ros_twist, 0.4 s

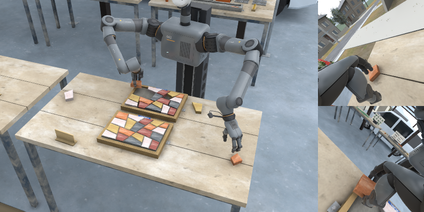R 351 -183 55, 0 0 -100, -94 -35 0, 51, tips 17 11 124, 26 79 125, 6 79 124, -13 42 57. L 566 538 38, -1 1 -100, -54 -84 0, 66, tips 17 -5 124, 27 -87 125, 6 -88 125, -13 -40 66. Base. Camera 1711 788 1190, -67 -40 -63, -51 86 0

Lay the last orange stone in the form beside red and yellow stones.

right_twist: {linear: {x: -0.015, y: 0.074, z: -0.011}, angular: {x: 0.00, y: 0.01, z: -0.39}}
right_gripper: {position: 0.036}
right_thumb: {thumb_x: 0.000, thumb_y: 0.000, thumb_z: 0.000}
right_index: {index_x: 0.000, index_y: 0.000, index_z: 0.000}
right_middle: {middle_x: 0.000, middle_y: 0.000, middle_z: 0.000}
right_ring: {ring_x: 0.000, ring_y: 0.000, ring_z: 0.000}
left_twist: {linear: {x: 0.062, y: 0.112, z: -0.035}, angular: {x: -0.01, y: -0.01, z: -0.06}}
left_gripper: {position: 0.066}
left_thumb: {thumb_x: 0.000, thumb_y: 0.000, thumb_z: 0.000}
left_index: {index_x: 0.000, index_y: 0.000, index_z: 0.000}
left_middle: {middle_x: 0.000, middle_y: 0.000, middle_z: 0.000}
left_ring: {ring_x: 0.000, ring_y: 0.000, ring_z: 0.000}
cmd_vel: {linear: {x: 0.000, y: 0.000}, angular: {z: 0.000}}
